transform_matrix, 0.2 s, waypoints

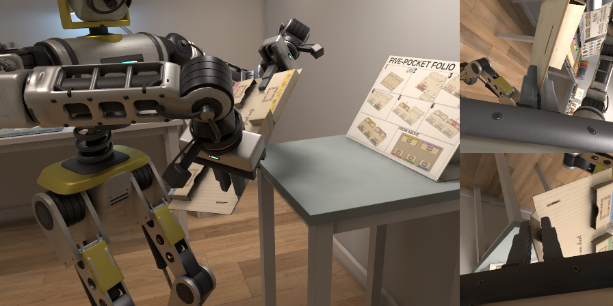R 488 -117 948, -23 50 -83, -97 -17 17, 14. L 373 183 1051, 6 -85 -53, -21 -53 82, 1. Camera 817 -555 1191, -57 75 -33, 81 59 -6
right matrix: 0.059 -0.971 -0.232 0.488 -0.849 -0.172 0.501 -0.117 -0.526 0.168 -0.834 0.948; gripper: 0.014
left matrix: 0.975 -0.215 0.057 0.373 -0.066 -0.526 -0.848 0.183 0.212 0.823 -0.527 1.051; gripper: 0.001

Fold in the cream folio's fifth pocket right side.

right matrix: 0.068 -0.971 -0.230 0.490 -0.846 -0.178 0.502 -0.110 -0.529 0.161 -0.834 0.952; gripper: 0.007
left matrix: 0.974 -0.221 0.048 0.373 -0.076 -0.522 -0.850 0.183 0.213 0.824 -0.525 1.050; gripper: 0.000
